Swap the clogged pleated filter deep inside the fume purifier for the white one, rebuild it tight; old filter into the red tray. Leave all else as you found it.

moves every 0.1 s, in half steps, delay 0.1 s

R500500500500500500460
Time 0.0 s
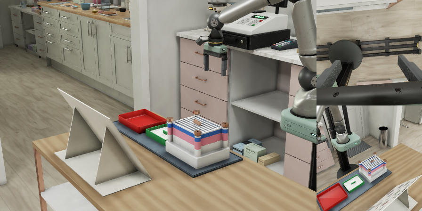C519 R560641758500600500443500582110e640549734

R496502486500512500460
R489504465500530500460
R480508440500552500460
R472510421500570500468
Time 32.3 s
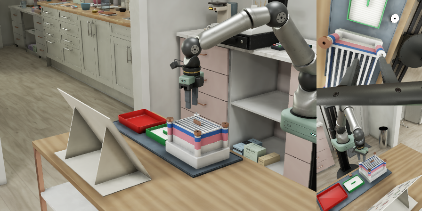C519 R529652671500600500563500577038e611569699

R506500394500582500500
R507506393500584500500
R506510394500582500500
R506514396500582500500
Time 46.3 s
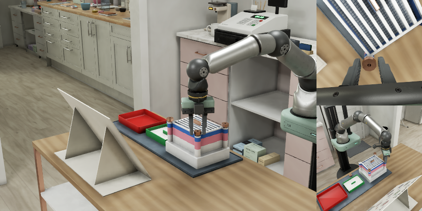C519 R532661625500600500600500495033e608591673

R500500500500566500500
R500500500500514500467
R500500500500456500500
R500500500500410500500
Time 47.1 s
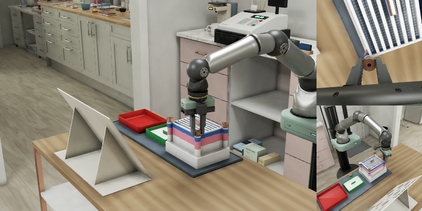C519 R532661625500600500590500543024e607591674

R500500500500386500500
R500500500500388500500
R500500500500388500500
R502500501500386500500
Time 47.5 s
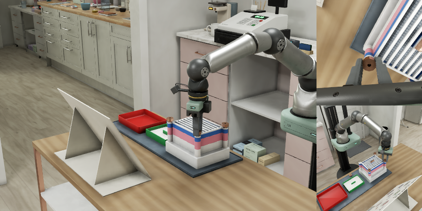C519 R532661625500600500526500596024e604590678

R502500501501386498500
R502500501501386498500
R502500501501386498500
R502500501501386498500
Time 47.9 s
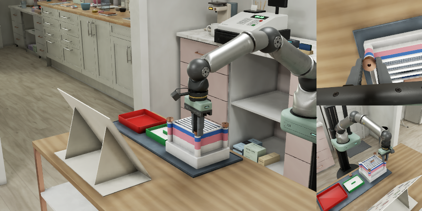C519 R532661625499600500443500582024e602589681

R502500501501388498500
R502500501501388498500
R502500501501386498500
R500500500499386497500
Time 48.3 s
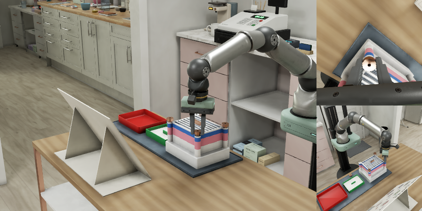C519 R532661625499600500401499511024e599589685

R499500502499386497500
R499500502500388500500
R500500500500388500500
R500500500500386500500
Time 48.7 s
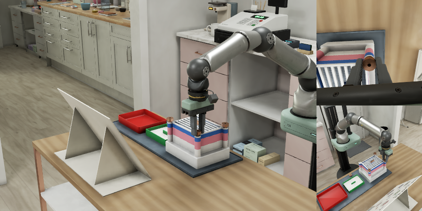C519 R532661625500600500427500432024e596590688

R500500500500386500500
R500500500500386500500
R500498500500386500500
R500496500500396500500
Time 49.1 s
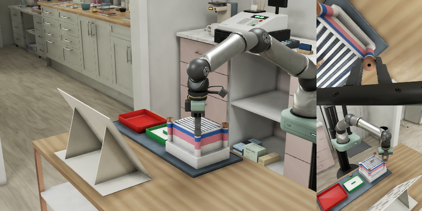C519 R532661625500600500505500400024e593592691

R500496500500436500500
R500496500500476500500
hold
hold
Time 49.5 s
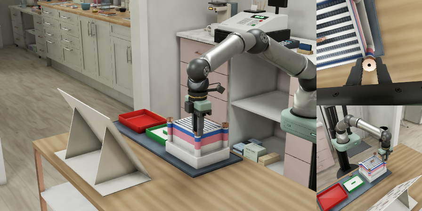C519 R532661625500600500544500410024e592593693

R500498500500550500510
R500500500500600500509
R500500500500616500500
R500502500500616500500
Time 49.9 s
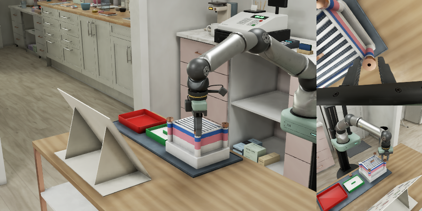C519 R532660625500600500497500400033e593592691

R500502500500616500500
R500502500500616500500
R500500500500616500500
R500500500500616500500
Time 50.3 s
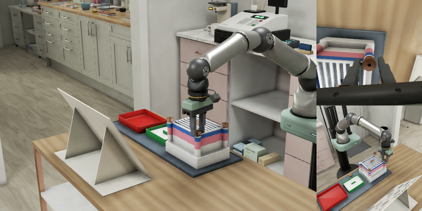C519 R532661625500600500421500439033e596590688

R500500500500616500500
R500500500500616500500
R500500500500616500500
R500500500501616498500
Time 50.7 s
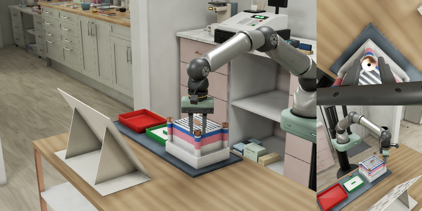C519 R532661625500600499403500523033e599589685

R500500500501616498500
R500500500502616501500
R502500501502616501500
R500500500500616500500
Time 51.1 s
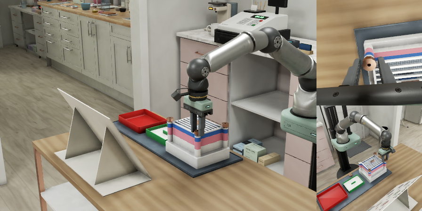C519 R532661625500600500456500590033e602589681

R500500500500616500500
R500500500500616500500
R500502500500616500500
R500502500500616500500
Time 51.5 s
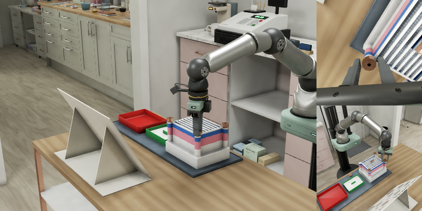C519 R532661625500600500542500591033e604590678

R500500500500616500500
R500498500500616500500
R500500500502616501500
R500500500502614501500
